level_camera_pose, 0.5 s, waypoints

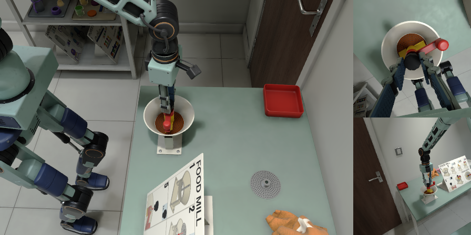R -37 704 553, 0 100 0, -29 0 -96, 32. Camera 888, -2 82 58, 100 2 0
R491676388500600500471500404032

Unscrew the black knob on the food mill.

R490676388500600499571500429001
